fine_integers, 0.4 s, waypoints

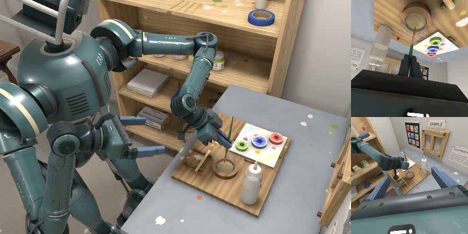R 397 -78 1170, 51 77 -38, 84 -54 3, 110. L 517 167 974, 64 27 -72, -38 92 1, 8. Base. Camera 753 -504 1726, -40 62 -67, 85 52 -3
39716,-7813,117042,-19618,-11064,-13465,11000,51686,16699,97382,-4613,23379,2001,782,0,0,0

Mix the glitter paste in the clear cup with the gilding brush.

39724,-7800,117044,-19616,-11063,-13463,11000,51706,16755,94561,-4600,23381,1962,38,1,5,0
